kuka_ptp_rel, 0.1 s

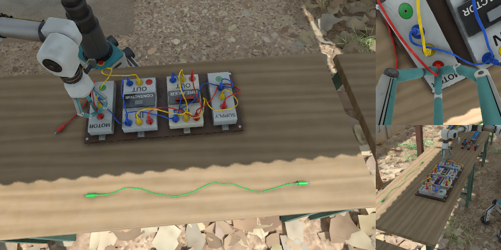R joints 103 48 -97 78 95 -89 43, 691 -376 85, 1 0 -100, 97 -23 1, 1, tips 0 -7 197, 6 3 196, -6 3 197. Torso joints 277. Base. Camera 1236 -495 876, -30 32 -90, 76 65 -2

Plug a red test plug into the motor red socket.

PTP_REL {A1 0.61, A2 -0.04, A3 0.29, A4 0.00, A5 0.23, A6 -0.80, A7 0.06}
GRIP(3.4)
SET_thumb({thumb_x 0.0, thumb_y -3.9, thumb_z 1.5})
SET_index({index_x 5.0, index_y 2.6, index_z 2.3})
SET_middle({middle_x -4.7, middle_y 2.7, middle_z 2.5})
